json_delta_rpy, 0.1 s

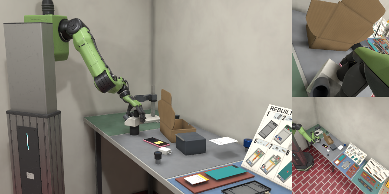R 233 -423 96, -6 0 -100, -14 -99 1, 96, tips 15 -12 123, 21 104 125, 4 106 126, -12 106 122. Base. Camera -1362 -1127 561, 91 36 -19, 37 -93 0

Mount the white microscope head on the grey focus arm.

{"arm": {"position": {"x": 0.2, "y": 0.1, "z": -3.9}}}
